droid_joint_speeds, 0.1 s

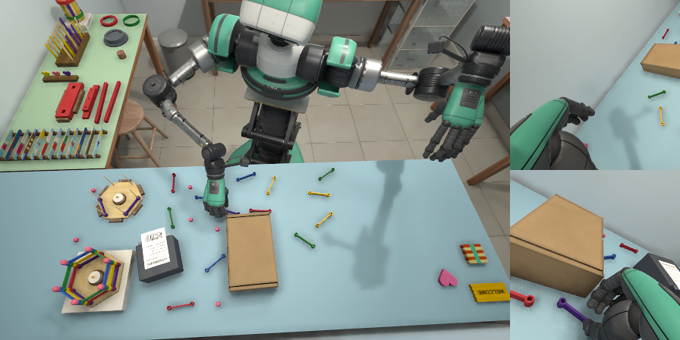R joints 81 39 -82 103 42 -59 66, 582 -36 34, 6 17 -98, 98 16 9, 14, tips 15 32 124, 21 61 125, 4 61 125, -13 62 121, -28 64 109. L joints 112 93 -45 104 96 -107 13, 359 458 400, 1 0 -100, -100 0 -1, 96, tips 15 12 123, 21 -106 124, 4 -106 125, -13 -107 122, -28 -104 102. Torso joints 192. Base. Camera 860 153 912, -46 -14 -88, -31 95 1

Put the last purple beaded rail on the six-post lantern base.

[-0.04, 0.01, -0.01, -0.01, -0.04, 0.04, 0.01, 0.86, 0.000, 0.000, 0.000, 0.000, 0.000, 0.000, 0.000, 0.000, 0.000, 0.000, 0.000, 0.000, 0.000, 0.000, 0.000, 0.00, 0.00, 0.00, 0.00, 0.00, 0.00, 0.00, 0.00, 0.000, 0.000, 0.000, 0.000, 0.000, 0.000, 0.000, 0.000, 0.000, 0.000, 0.000, 0.000, 0.000, 0.000, 0.000, 0.000, 0.000, 0.000, 0.00]
